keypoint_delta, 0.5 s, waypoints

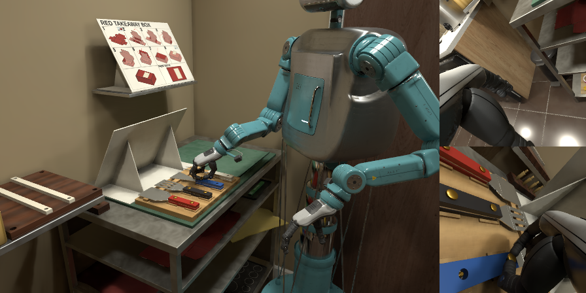R -71 522 1127, -17 97 15, -97 -13 -20, 2, tips 18 34 106, 18 57 108, 6 45 64. L 237 548 759, 0 100 0, 96 0 26, 96, tips 15 12 123, 21 -106 124, 4 -106 125. Base. Camera 1432, 0 32 95, 100 0 0

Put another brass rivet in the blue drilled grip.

R496501523505503454514505456t500502499i501496498m500500500 L500500500
